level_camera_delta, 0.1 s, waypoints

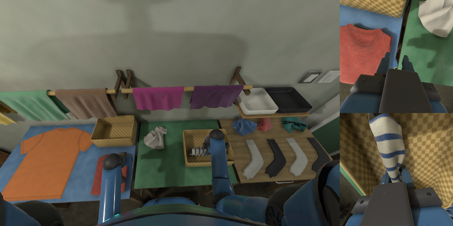R 254 856 349, 0 100 2, -3 -2 100, 30. L -252 788 261, -1 94 34, 100 -1 5, 37. Base. Head -3 52. Camera 1684, 0 78 62, 100 0 0

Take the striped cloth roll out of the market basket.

R500492500501500500494 L501500499500500500500 B500500500
